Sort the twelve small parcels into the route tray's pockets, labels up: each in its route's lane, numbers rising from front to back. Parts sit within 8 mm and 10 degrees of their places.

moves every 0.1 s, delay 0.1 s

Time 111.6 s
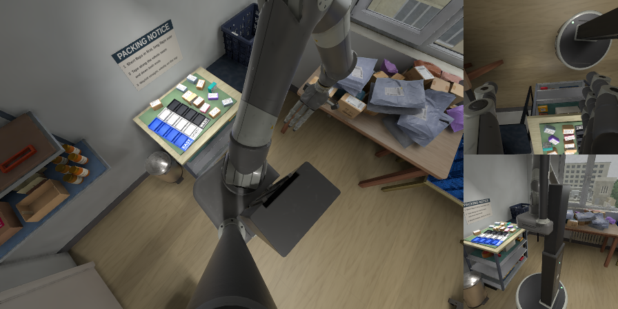C569 R593665369500600500425500434152t500408676i530590678m500590678r470590678e528531332

hold
B500500498
B500500492
B500500483
B500500474
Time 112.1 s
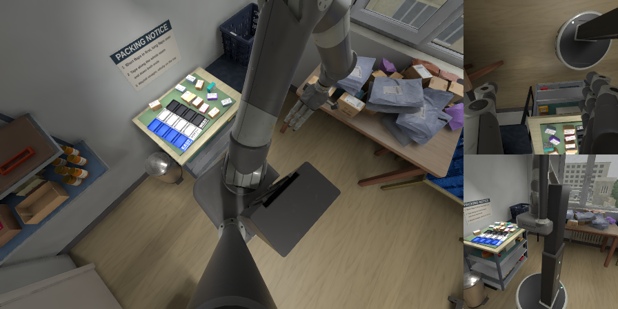C569 R593665369500600500425500434152t500408676i530590678m500590678r470590678e528531332

R501500499 B500500466
B500500459
B500500453
B500500446
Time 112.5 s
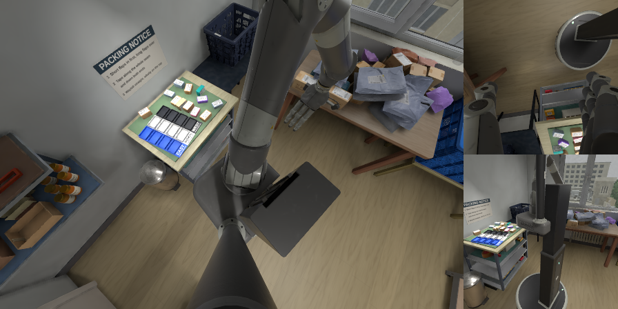C569 R593665369500600500425500434152t500408676i530590678m500590678r470590678e527531332

B500500439
B500500434
B500500430
B500500426
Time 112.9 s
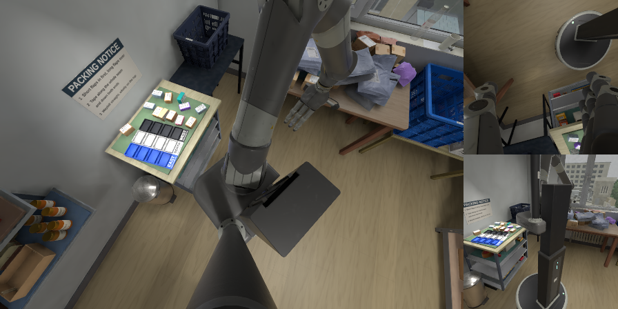C569 R593665369500600500425500434152t500408676i530590678m500590678r470590678e526531332

R501500500 B500500423
B500500421
B500500420
B500500419
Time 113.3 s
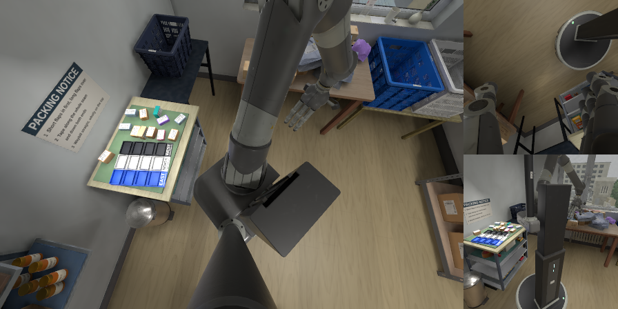C569 R594665369500600500425500434152t500408676i530590678m500590678r470590678e528531332

B500500419
B500500420
B500500422
B500500426
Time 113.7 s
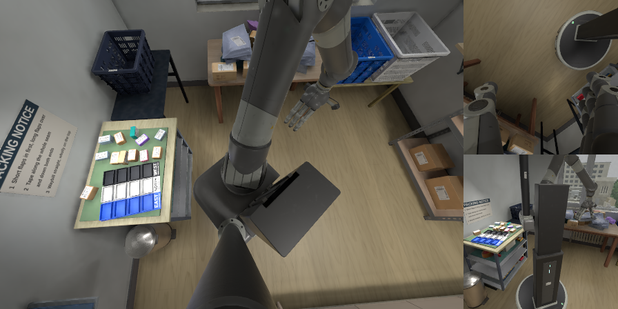C569 R594665369500600500425500434152t500408676i530590678m500590678r470590678e526531332

B500500430
B500500434
B500500438
B500500445
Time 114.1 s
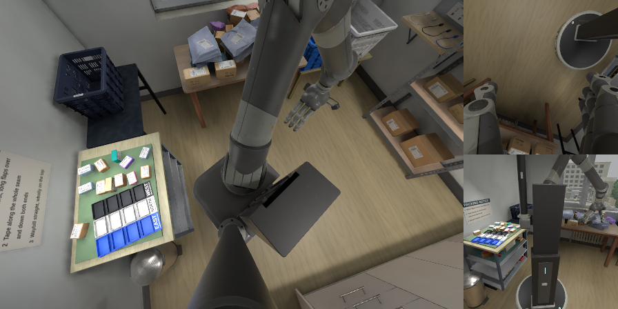C569 R594665369500600500425500434152t500408676i530590678m500590678r470590678e528531332

B500500452
R499499500 B500500459
B500500466
R499500500 B500500473
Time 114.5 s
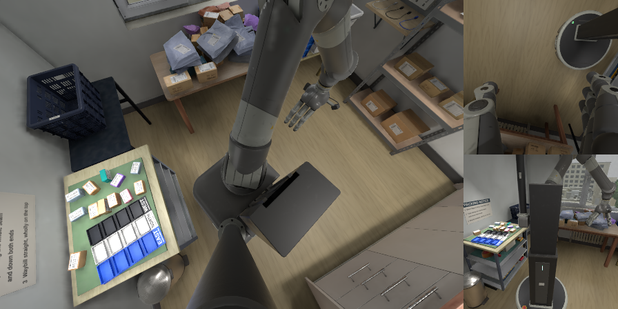C569 R594664369500600500425500434152t500408676i530590678m500590678r470590678e527531332

B500500481
B500500490
R499500501 B500500499
B502500508
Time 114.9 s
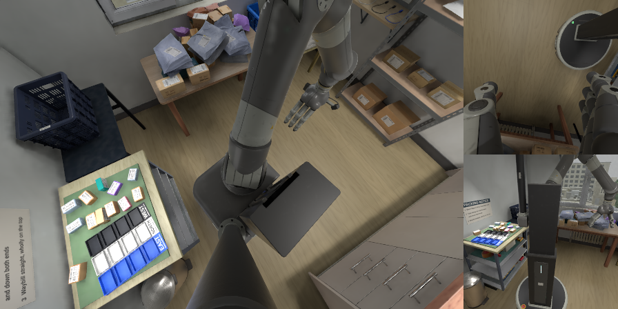C569 R593665369500600500425500434152t500408676i530590678m500590678r470590678e528531331

B505500517
B507500526
B509500535
R499500500 B512500543
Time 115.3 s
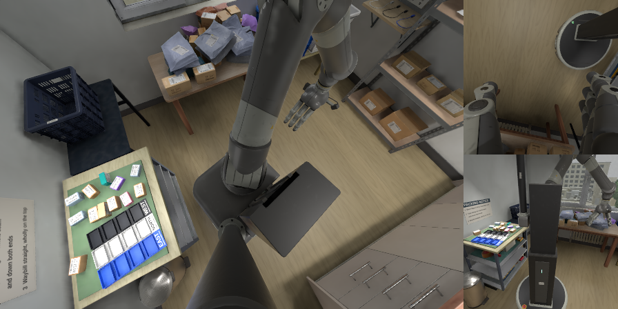C569 R593665369500600500425500434152t500408676i530590678m500590678r470590678e528531332

B514501550
B516501556
B518501562
B519501567
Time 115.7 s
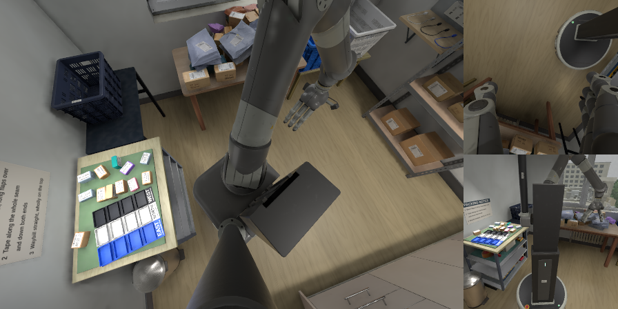C569 R593665369500600500425500434152t500408676i530590678m500590678r470590678e528531332

B520501572
R499499500 B521502576
B522502579
R499500500 B522502579
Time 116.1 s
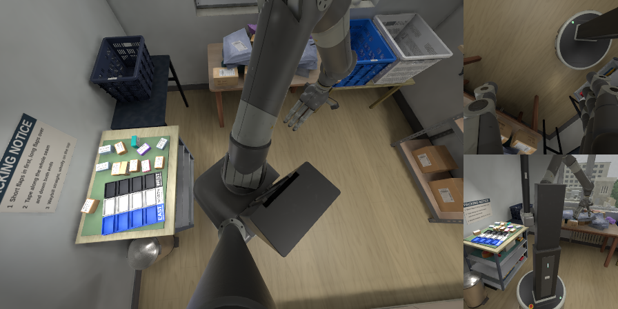C569 R593665369500600500425500434152t500408676i530590678m500590678r470590678e530531330

B522502579
B522502579
B522502577
B522502575
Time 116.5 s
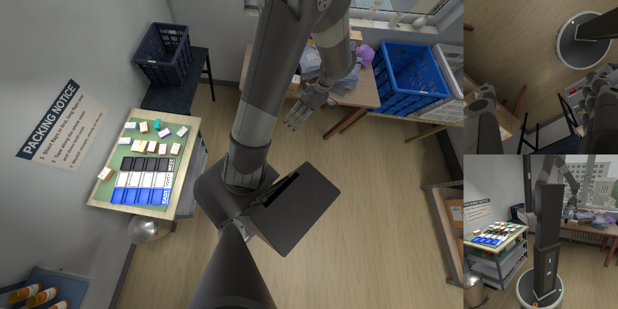C569 R593665369500600500425500434152t500408676i530590678m500590678r470590678e530531330

B521502571
B519501567
B517501561
B515501557
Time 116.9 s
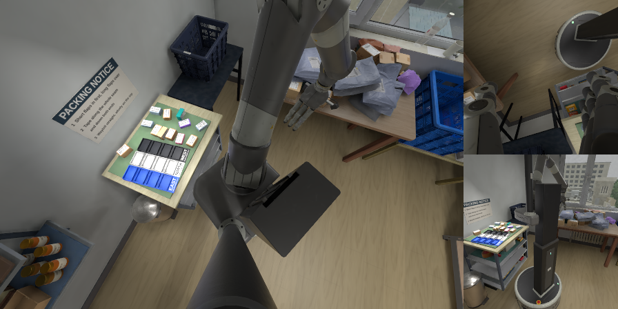C569 R593665369500600500425500434152t500408676i530590678m500590678r470590678e528531332

B514501550
B512501542
B510501534
R501500499 B507501526
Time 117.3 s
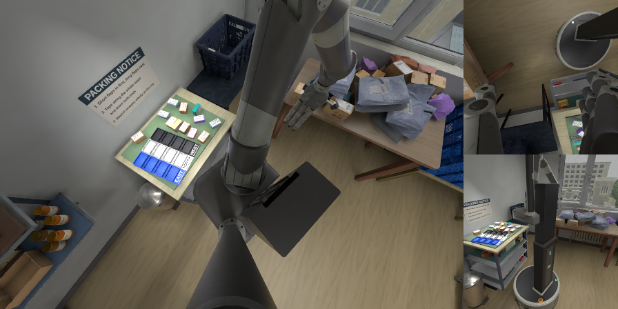C569 R593665369500600500425500434152t500408676i530590678m500590678r470590678e529531331

B504501517
R502500499 B502501509
hold
hold
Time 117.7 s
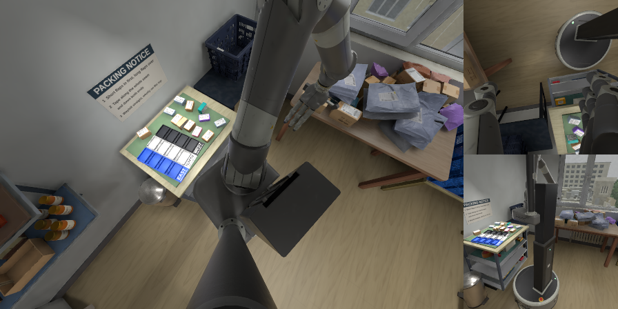C569 R593665369500600500425500434152t500408676i530590678m500590678r470590678e528531332

R487500503500496500500 B500500500
R473499507500491500500
R460498511500487500500
R452498514500484500500
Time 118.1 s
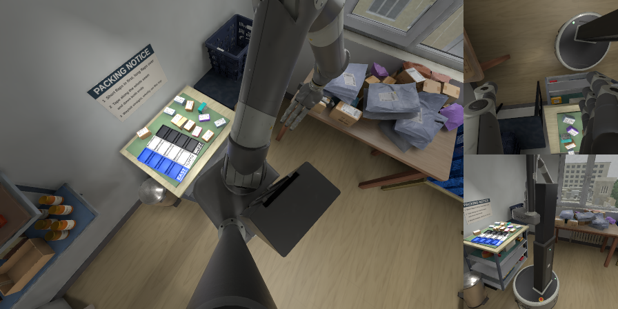C569 R583664372500600500434500425152t500408676i530590678m500590678r470590678e523529329

R448499515500483500500
R447499515500482500500
R447499515500482500500
R447498515500482501500
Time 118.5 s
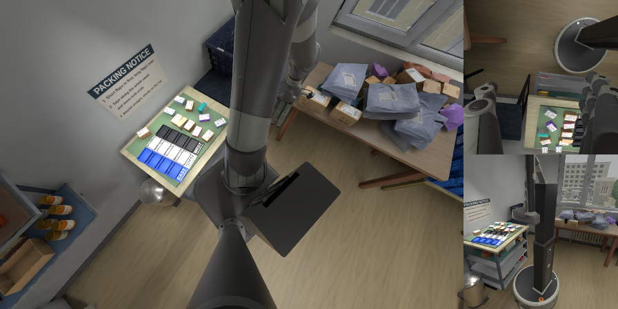C569 R563664377501600500453501411152t500408676i530590678m500590678r470590678e517526324

R446498515499482501500e489496491
R447498515499482500500
R447499515500483500500
R447499515500483501500
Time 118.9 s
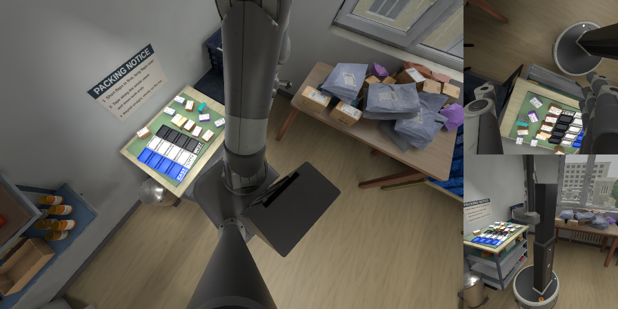C569 R539663384501600499480500402152t500408676i530590678m500590678r470590678e510524320

R447498515500482501500
R447498515500482501500
R447499515500482501500
R447499515501482501500
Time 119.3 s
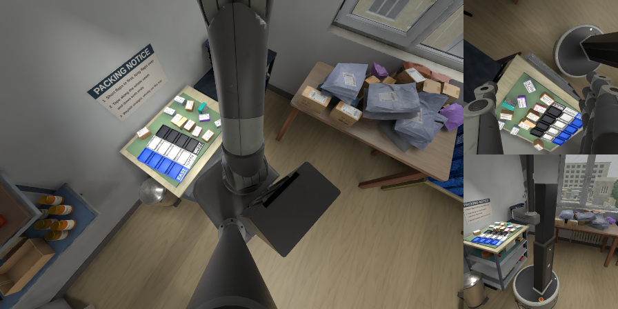C569 R515662390501600499507499400152t500408676i530590678m500590678r470590678e504525320

R447498515501483501500
R447498515500483500500
R447499515500482500500
R447499516500482501500e487508511
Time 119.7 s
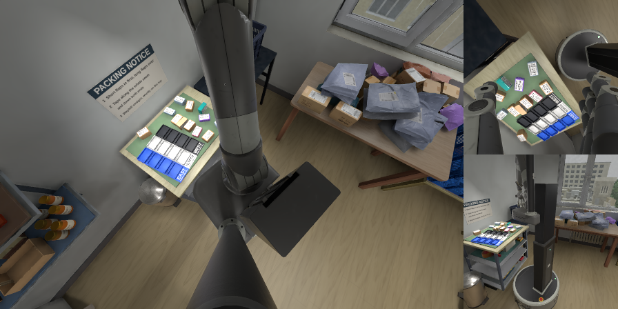C569 R492662397501600500534499406152t500408676i530590678m500590678r470590678e497527323

R447498515500482501500e487509512
R448498515500482501500
R447499515501482501500
R447499515501483501500
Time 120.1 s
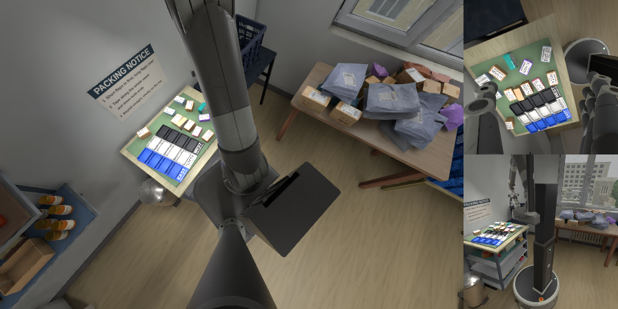C569 R465661404500600500561499421152t500408676i530590678m500590678r470590678e487532329

R447498515500483500500
R448499515500482500500
R448499515501482501500
R451499514501484501500
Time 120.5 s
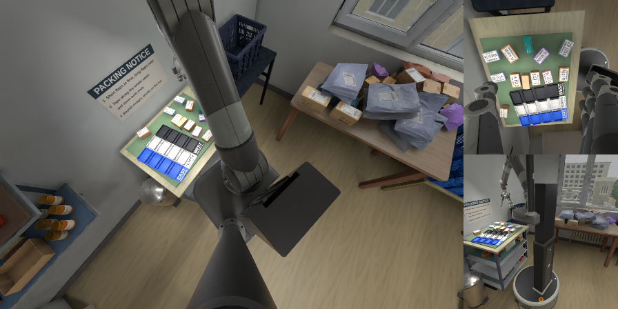C569 R445661410501600499578499438152t500408676i530590678m500590678r470590678e480538334

R461499511500487501500
R472499508500491501500e493512510
R486499504501495501500
R496499501
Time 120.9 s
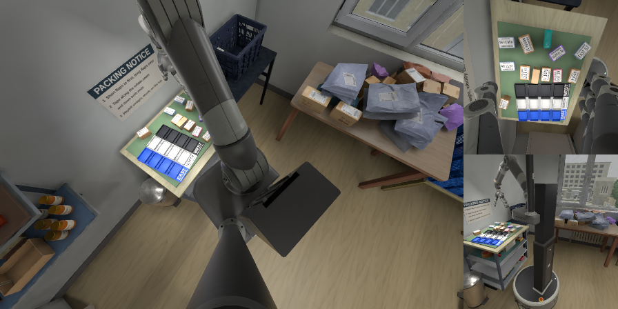C569 R429660414500600500588499453152t500408676i530590678m500590678r470590678e474545339

R500499500
hold
R501501500500499500500t500504500i500496500m500496500r500496500
R501500496500492500500t500512500i500488500m500488500r500488500
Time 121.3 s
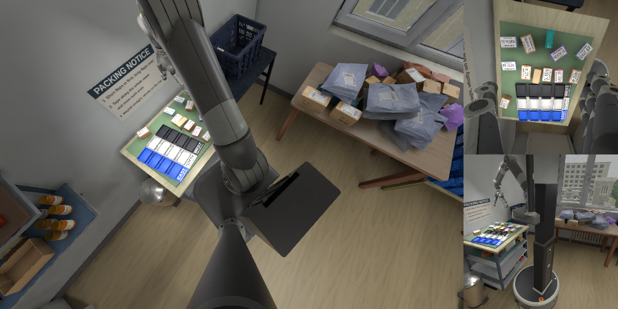C569 R428660414500600500588500453152t500408676i530590678m500590678r470590678e474545339

R500500492500483500500
R499500488500474500500t500510499i500490499m500490499r500490499
R499500485500468500500t500508499i500490499m500490499r500490499
R499499483500465500500t500507500i500489500m500489500r500489500
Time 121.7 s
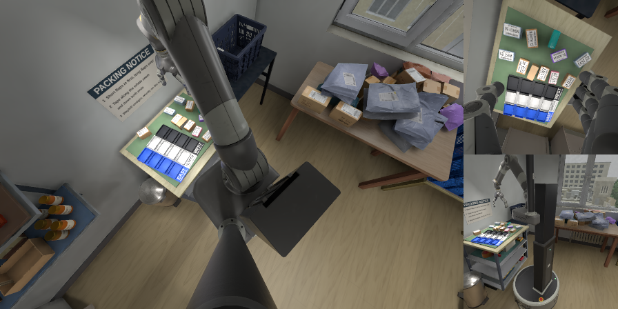C569 R428660410500600500598500482131t500421676i530576678m500576678r470576678e475543338

R500500482500464500500t500506500i500488500m500488500r500488500
R500503483500464500500t500507500i500487500m500487500r500487500
R499508483499464500500t500507500i500488500m500488500r500488500
R499521484499465500500t500508499i500495500m500495500r500495500e507502507
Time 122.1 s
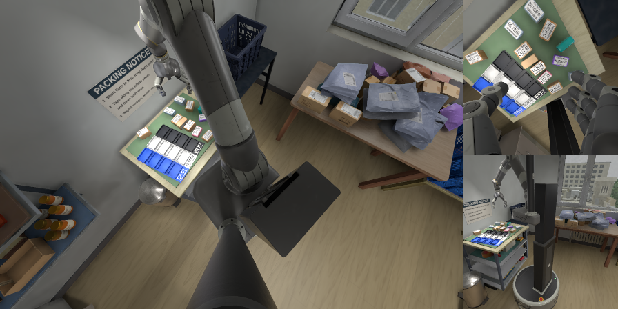C569 R428661403500600500593500537108t500429676i530560678m500560678r470560678e479540336

R499534484500467500500t500509499i500496500m500496500r500496500e504508513
R499545487500473500500t500510500i500498500m500498500r500498500
R499550490500479500500t500499500
R500552493500485500500t500502500i500497500m500497500r500497500
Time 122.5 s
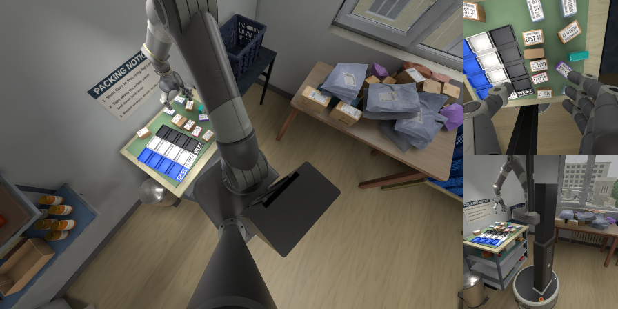C569 R428677397500600500566500575094t500438676i530555678m500555678r470555678e480543341

R500551495500490500500i500499500m500499500r500499500
R500552496500493500500t500505500i500498500m500498500r500498500
R500552498501495501500t500505500i500501500m500501500r500501500
R500550499501497501500
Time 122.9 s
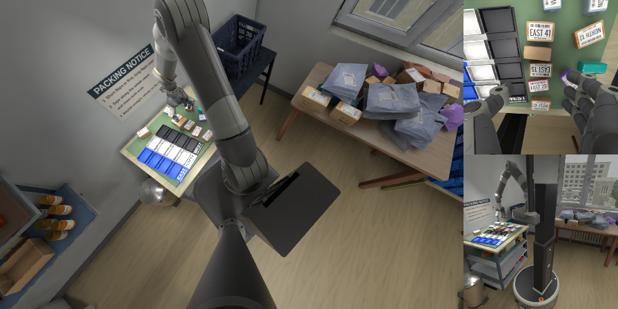C569 R427701394501600499554500584091t500440676i530554678m500554678r470554678e475555350

R500546499e490530517
R500537499
R501527500500500500500
R500514500
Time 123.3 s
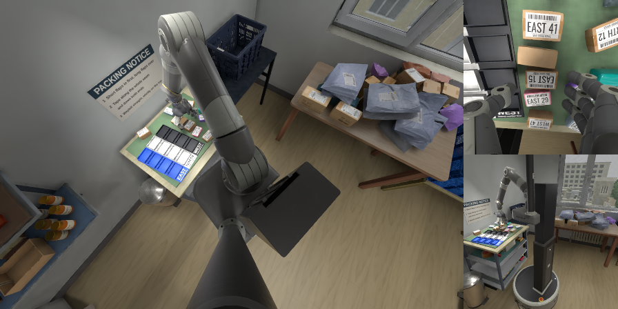C569 R428720394500600499552500585089t500442676i530555678m500555678r470555678e470568357

hold
hold
hold
R501508500501500501500
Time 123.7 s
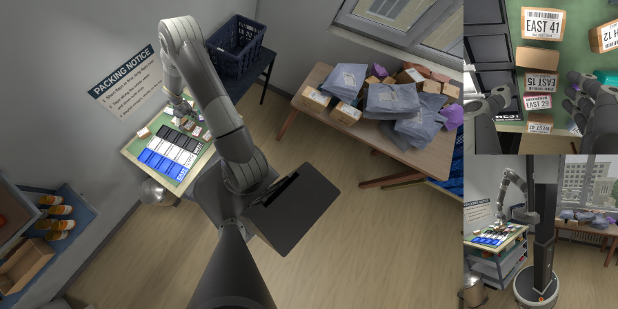C569 R427722394500600500552500586089t500442676i530555678m500555678r470555678e469571358

R502516501
R502518500
R501517501
R500513500
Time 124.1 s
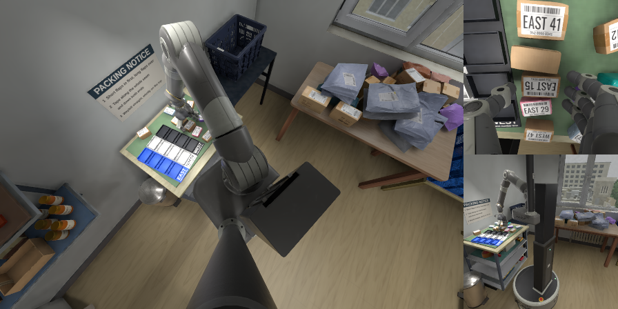C569 R428728394500600500552500586089t500442676i530555678m500555678r470555678e468574359

R500509500
R500504500
hold
hold
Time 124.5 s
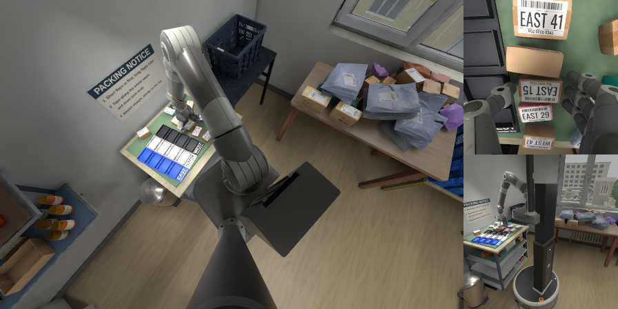C569 R428732394499600500552500586089t500442676i530555678m500555678r470555678e466578360

Rt500504500i500496500m500496500r500496500
Rt500505500i500495500m500495500r500495500
Rt500505500i500495500m500495500r500495500
Rt500505500i500495500m500495500r500495500
Rt500505500i500495500m500495500r500495500
